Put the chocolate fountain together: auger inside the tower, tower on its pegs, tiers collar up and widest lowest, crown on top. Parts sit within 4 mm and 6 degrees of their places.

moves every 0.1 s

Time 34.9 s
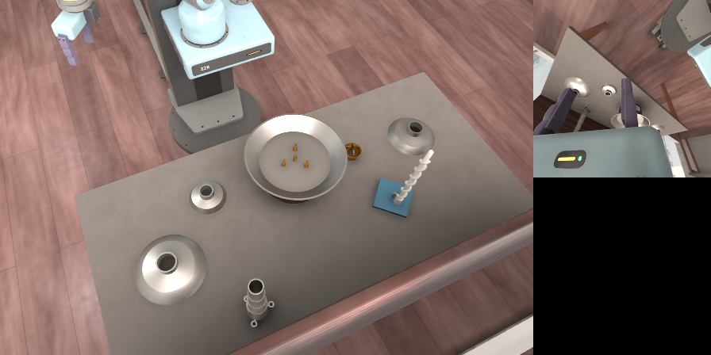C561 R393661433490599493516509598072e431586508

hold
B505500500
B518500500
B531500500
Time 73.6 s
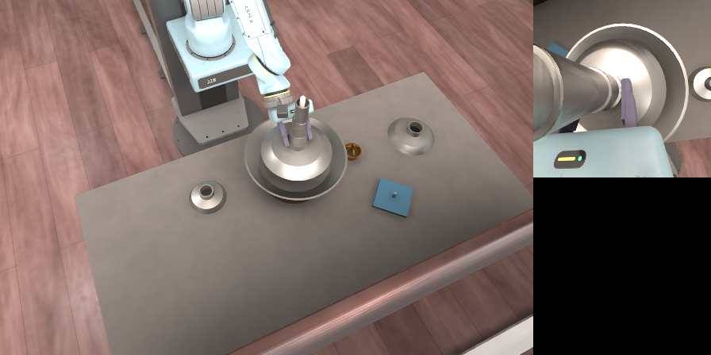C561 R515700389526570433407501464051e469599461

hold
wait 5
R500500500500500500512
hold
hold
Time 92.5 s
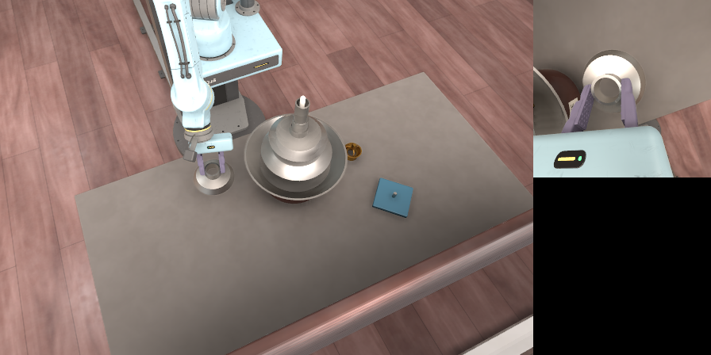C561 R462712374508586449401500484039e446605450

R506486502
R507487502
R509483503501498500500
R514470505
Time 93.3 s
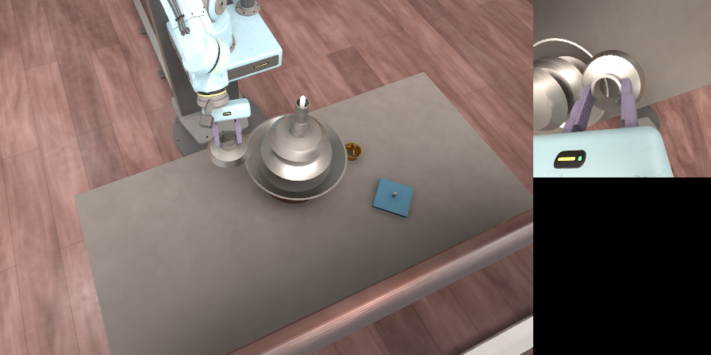C561 R475684379511586450402500479039e435597464

R522454510500498500500
R522454510500497500500
R522454511500497500500
R523454511500497500500
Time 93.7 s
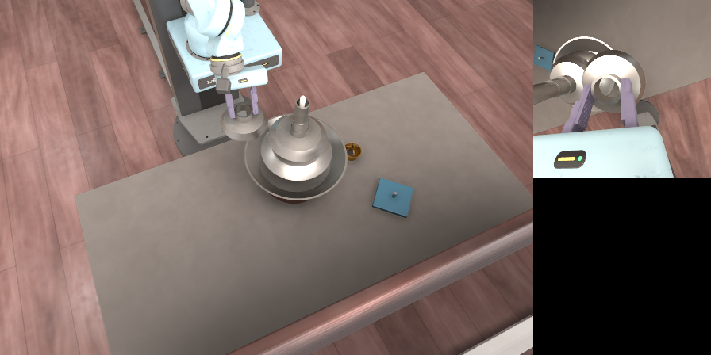C561 R484663384513586450403500475039e437592474

R524456512500497500500
R527458511500496500500
R533463510500496500500
R540474507500496500500
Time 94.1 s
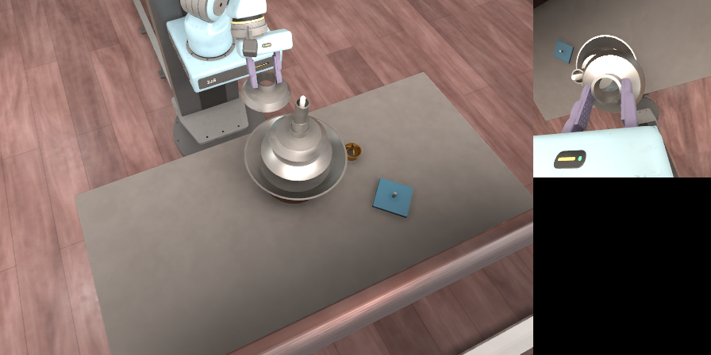C561 R498646389516586451405500470039e442590480

R544485504500495500500
R542499500500496500500
R534511497500497500500
R523521497
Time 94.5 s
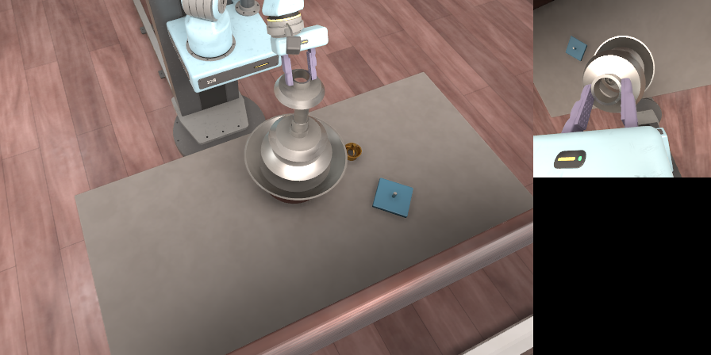C561 R514647389518586452407500465039e447592472

R511527499
R504528500500499500500e498505489
R500523500
R499515500
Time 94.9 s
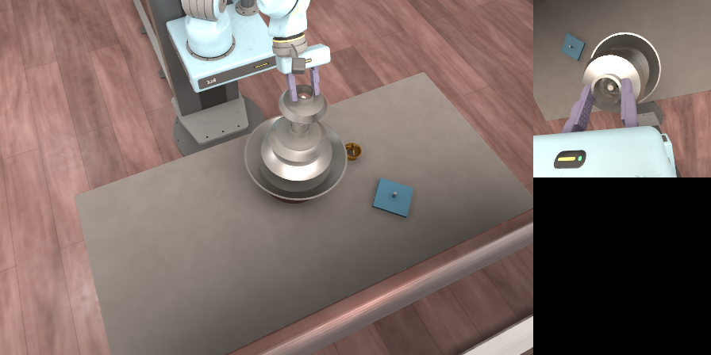C561 R516658389518586452407500464039e448594467

R500506500
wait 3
R500500500
hold
hold
R499501500
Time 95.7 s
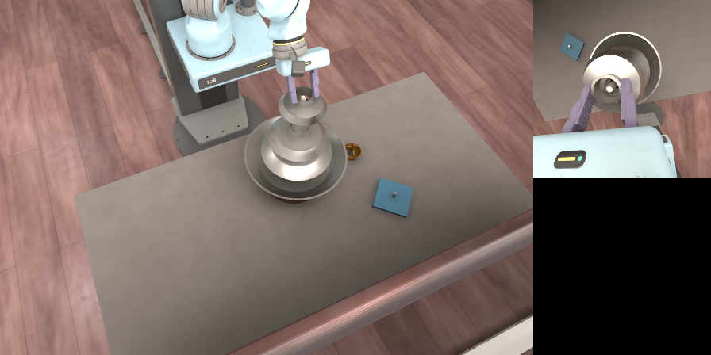C561 R516659389518586452407500464039e448595467

R499502499
R499504499
R500505500
R500504500
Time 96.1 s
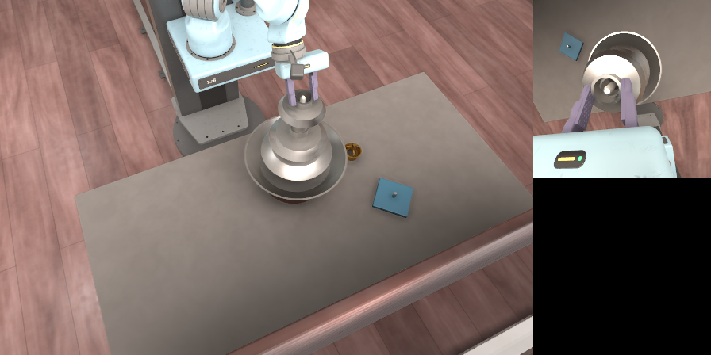C561 R516661389518586452407500464039e448595466

R500502500
R500501500
hold
hold
R500506500
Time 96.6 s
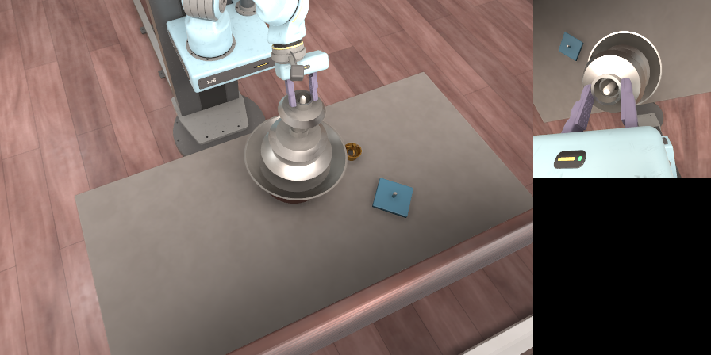C561 R516662389518586452407500464039e448595466

R500513500
R500521500
R500525500
R500521500
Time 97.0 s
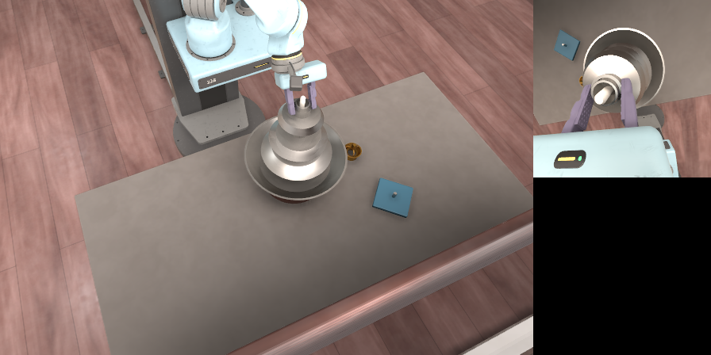C561 R516670389518586452407500464039e449596464

R500513500
R500507500
R499505499
hold
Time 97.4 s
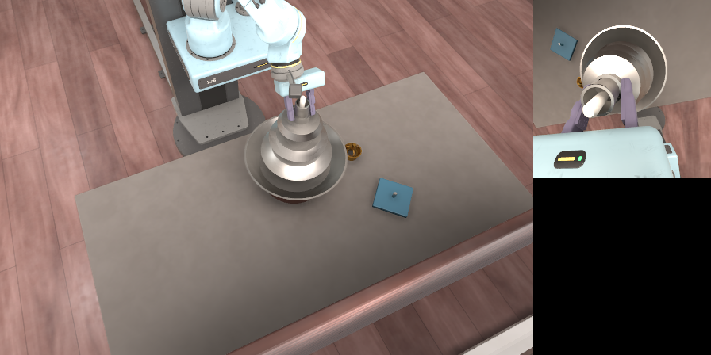C561 R516674389519586452407500463039e449597462

hold
hold
R500500500500500500500
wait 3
R500500500500500500512
hold
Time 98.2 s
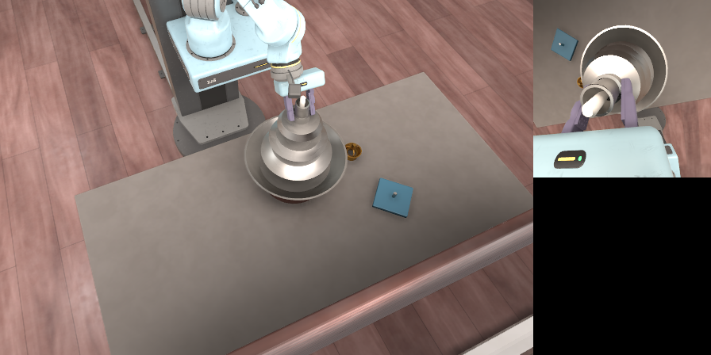C561 R516674389519586452407500463040e449597462

hold
hold
R499499501500500500521
R496498505
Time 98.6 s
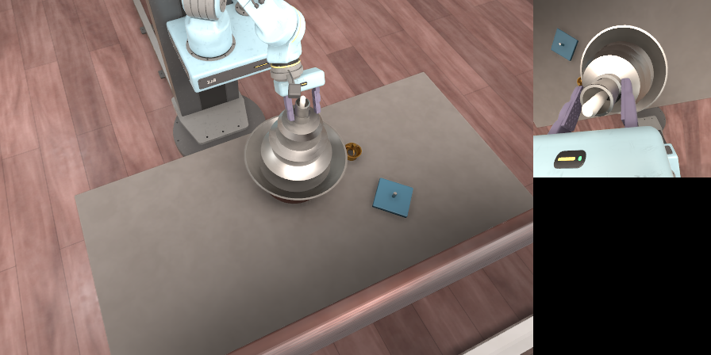C561 R516674389519586452407500463058e449597463

R493494511
R490487520
R491485526500501501500
R497491526499503501500
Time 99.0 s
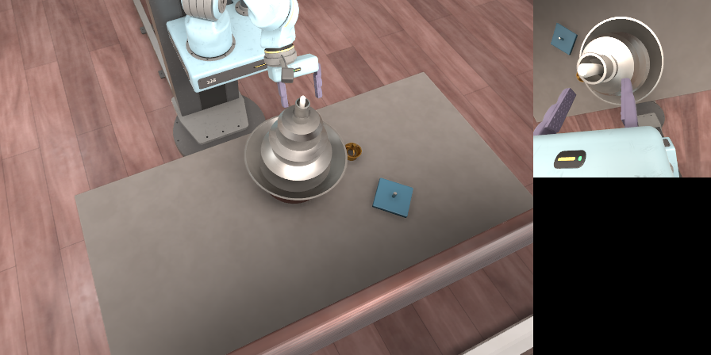C561 R512669397519586452407500464072e448592472

R506502523497505500500
R517513518496507499500
R524521514495508500500
R527526512495509500500
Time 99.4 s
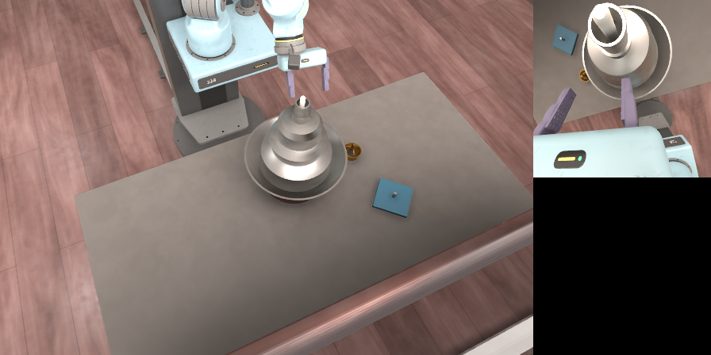C561 R518674405514583446404498473072e456590477

R527527513495509499500
R529531514494510499500
R531534514493510499500
R532536514494510499500e540521474
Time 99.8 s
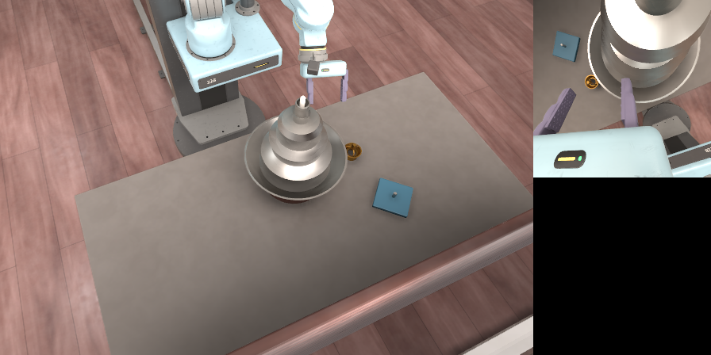C561 R531688411506578437401498487072e470595469

R530537515494510499500e542525474
R530538515494510499500
R530538515494510500500
R529539514494510500500
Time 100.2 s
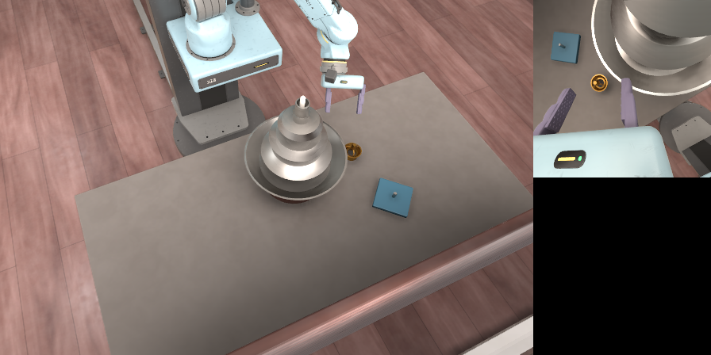C561 R544704418496572431400498503072e490607460

R529540514495509499500
R526541512495508499500
R523541509495507500500
R517537504497506500500e531536494
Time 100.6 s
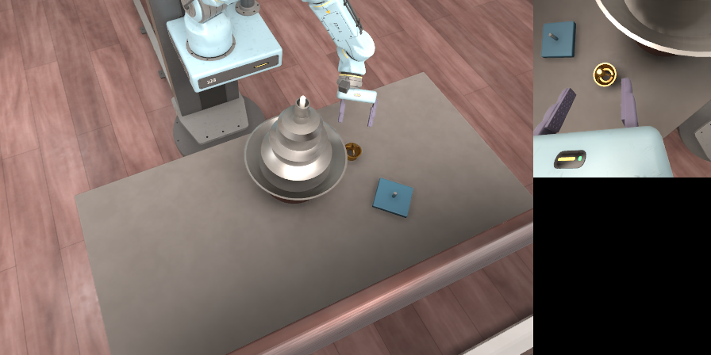C561 R556723423487567426401500516072e511624458

R509530497498503500500e518529491
R502520494499501500500e509517493
R501510496
R500503499
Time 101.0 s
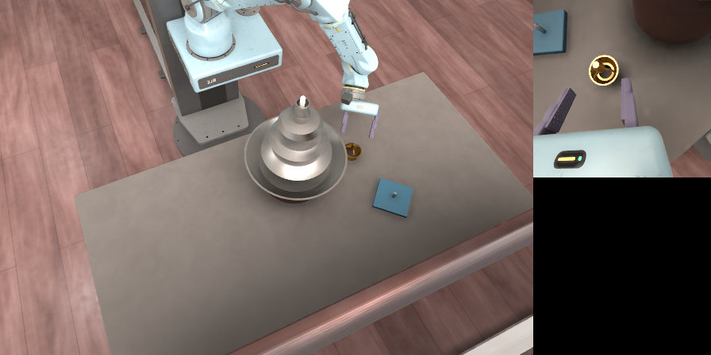C561 R558732422485565426402500520072e517633455

hold
R500500500
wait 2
R500503496
R499508491
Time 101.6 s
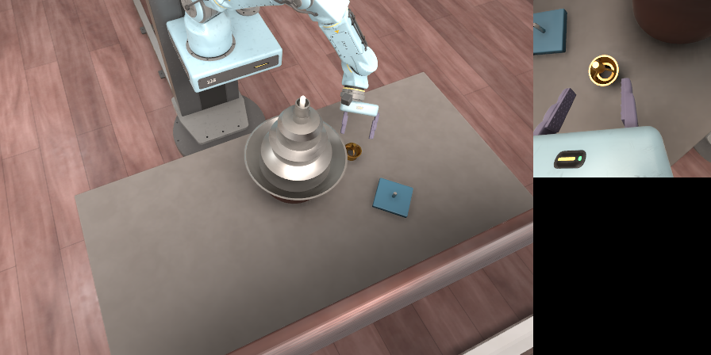C561 R558733421485565426402500519072e517633454

R498513485
R498516481500500499500
R499516482
R500512486500500500490
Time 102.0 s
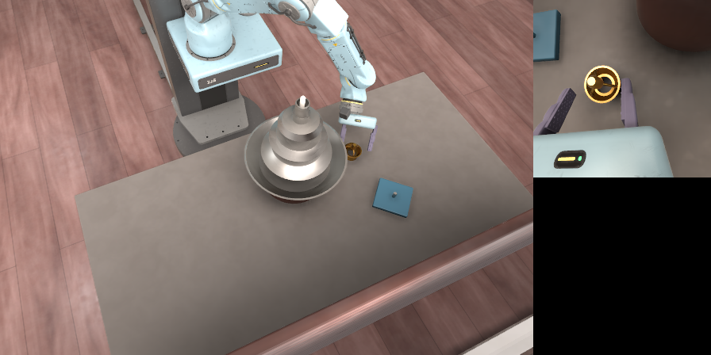C561 R558739414486565426402501520072e517639450

R501507492500500500500
R501504495
R500502498
hold
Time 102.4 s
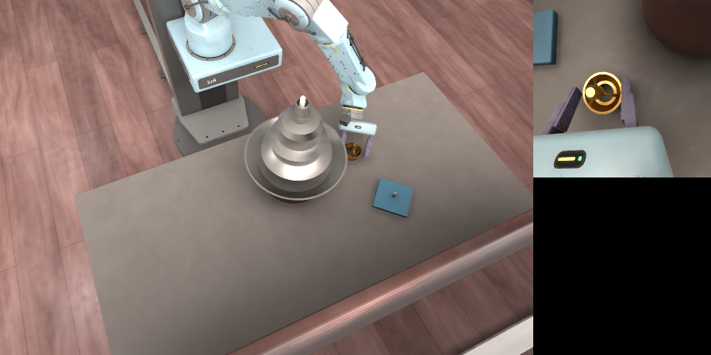C561 R558741411486565426402501520062e517641449

hold
R500500500500500500480
hold
hold
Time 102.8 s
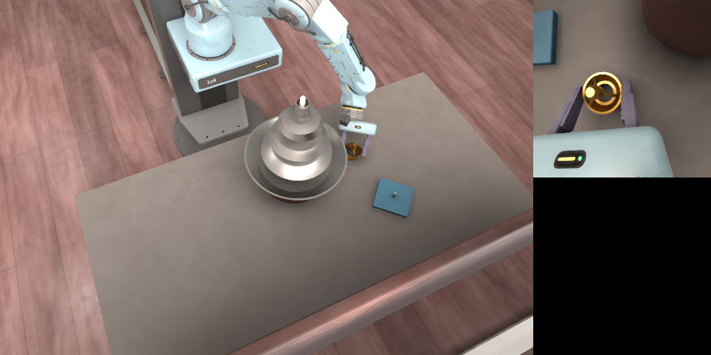C561 R558741412486565426402501520053e517641449

hold
hold
hold
hold
hold
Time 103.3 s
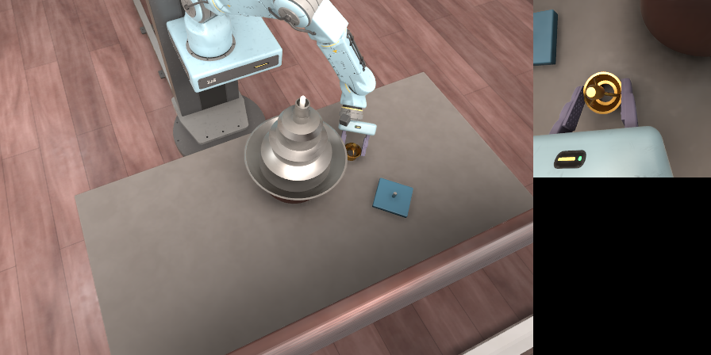C561 R558741412486565426402501520052e517641449

R500494500
R500486500
R499473499
R499462496500499500500e482473504
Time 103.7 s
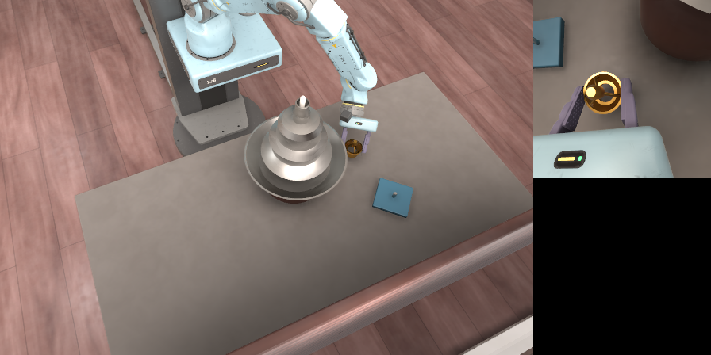C561 R558735411486565426402500519052e515636451

R497453492500497500500
R495450488500496500500
R495446487500495500500
R495447486500495500500
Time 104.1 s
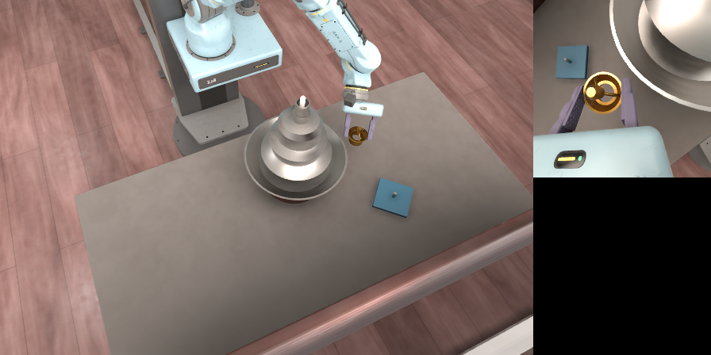C561 R556713407490565425401501514052e504621454

R495447486500495500500e470471509
R495448486500494500500
R494448485500494500500
R494447486500495500500
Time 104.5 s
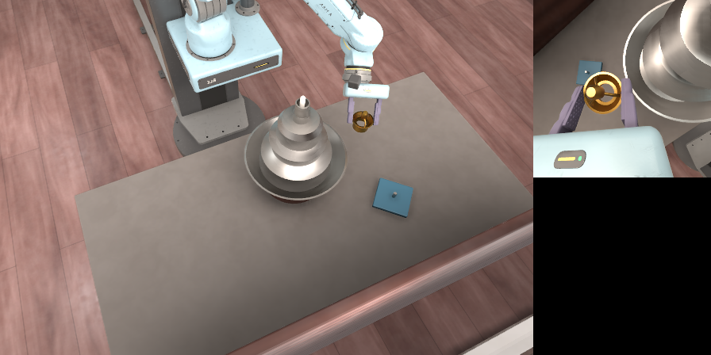C561 R554690400497565424400500505052e491609459

R493448487500495500500
R490449487500494500500
R485451488500493500500e470481512
R479452490500493500500e467481514
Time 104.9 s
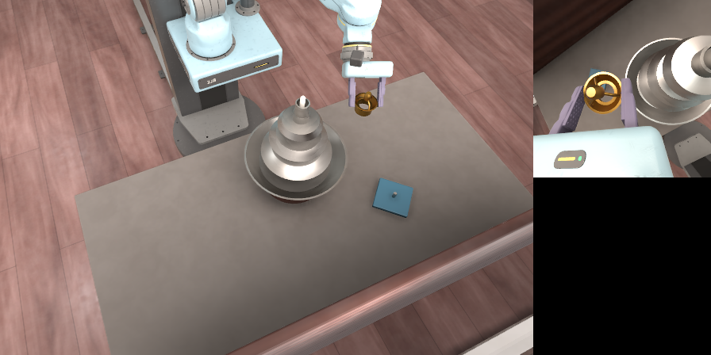C561 R549667395504565424400500496052e480600465

R472456491500492500500
R466460493500491500500
R460466494500490500500
R457474493501489500500
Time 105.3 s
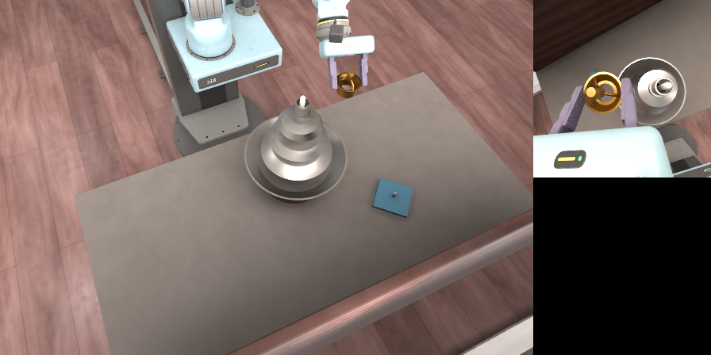C561 R535650391514565425402500482052e464592475

R456486492501489500500
R459497492500489500500
R468507494500491500500
R480515496500494500500
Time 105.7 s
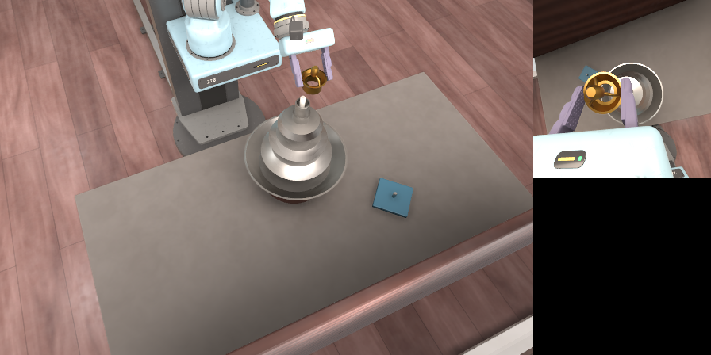C561 R517647388525565429406500467052e454588484

R490522498e501501499
R496524499500499500500e506502496
R500518500
R499509500
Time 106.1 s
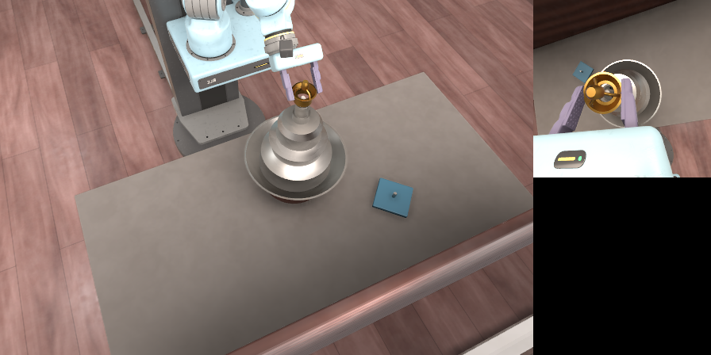C561 R515656387528565429407500464052e455588482

R500503501
R500501500
hold
hold
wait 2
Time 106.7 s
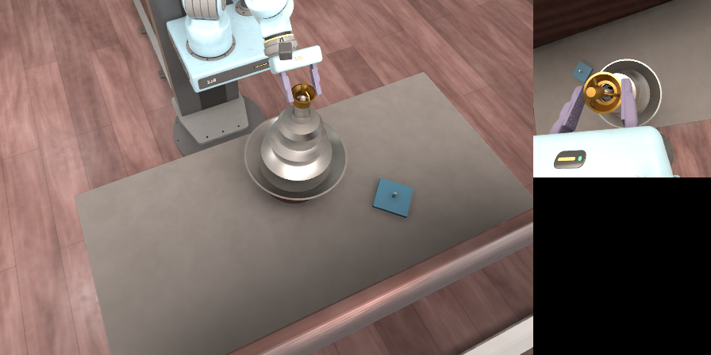C561 R515657387527565429407500464052e455589482

R501501500
R501503500
R501505500
R500505500
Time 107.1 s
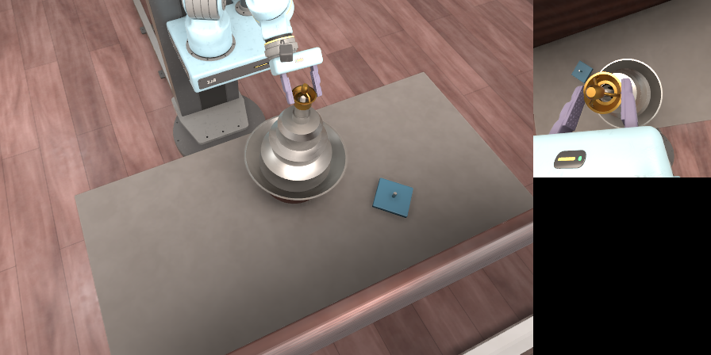C561 R515658387528565429407500464052e455589482

R500505500
R500506500
R500506500
R499506500
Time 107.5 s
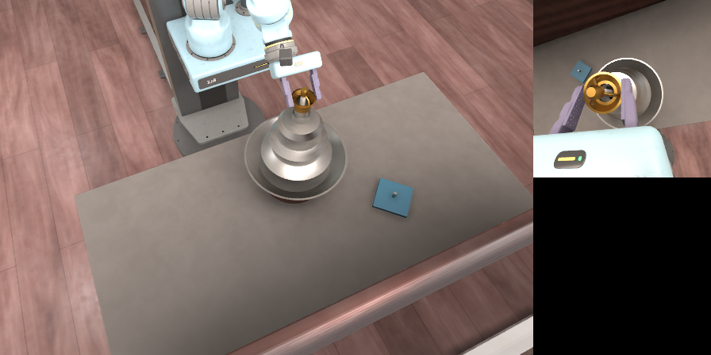C561 R515661387527565429407500464052e456589481

R500505500
R500504500
hold
R500500500
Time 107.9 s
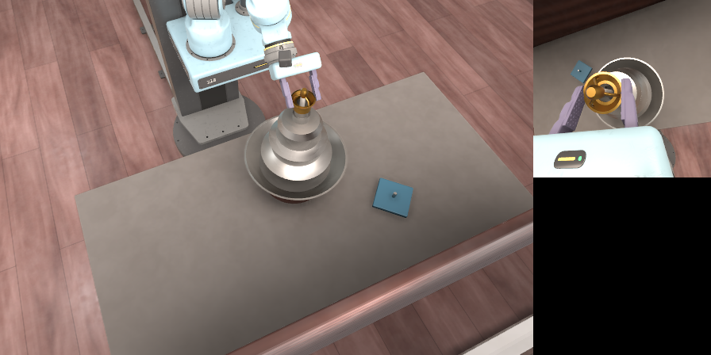C561 R515662387528565429407501464052e457589480

hold
hold
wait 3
R499500500500500500512
hold
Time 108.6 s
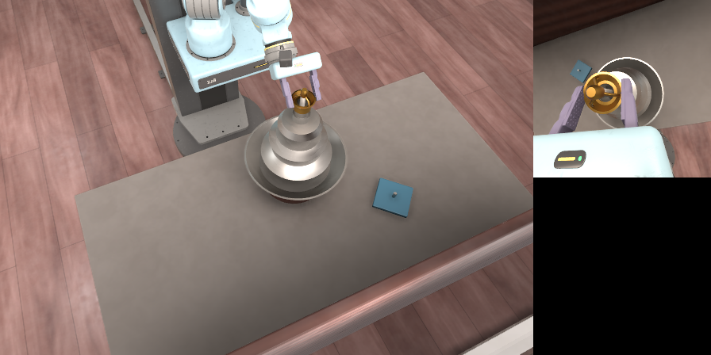C561 R515662387528565429407500464052e456589481

hold
hold
R499497501500500500508
R497492503
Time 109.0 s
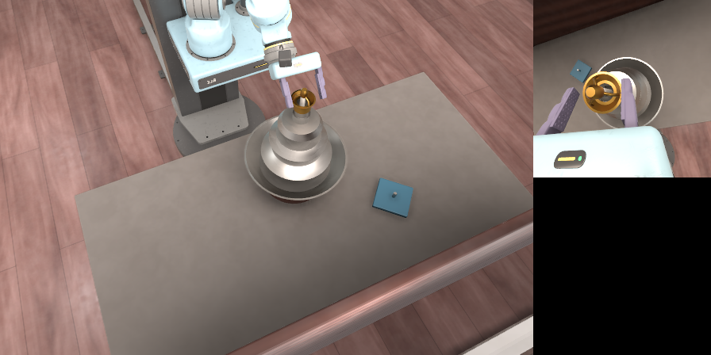C561 R515661388528565429407500464070e456589481

R494483509
R491473517
R491470521
R493477520
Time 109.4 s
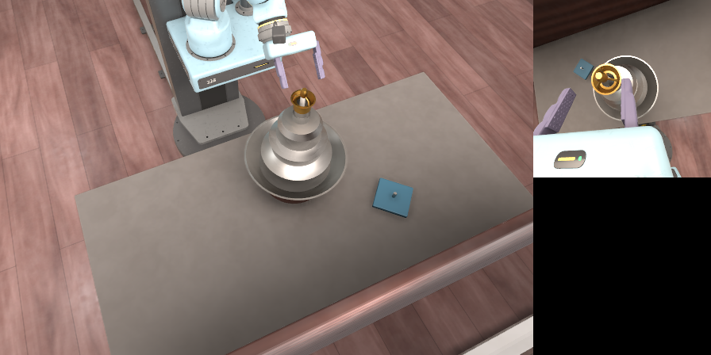C561 R511651394528565429407500464072e454586492

R494483518501500501500
R494483518
R495485517
R496489514
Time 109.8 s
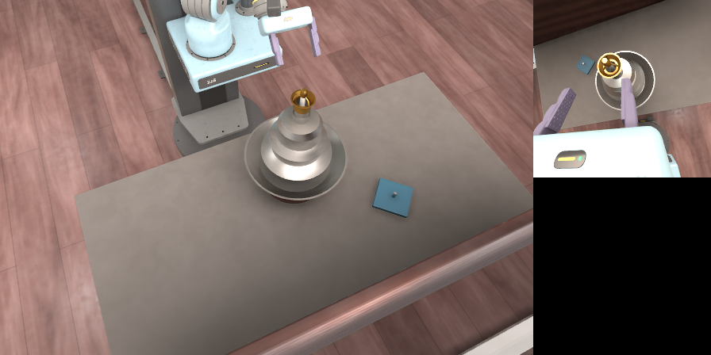C561 R508643402527565429407500464072e457584506

R496491511
R497492510
R496492510
R497493508500499499500
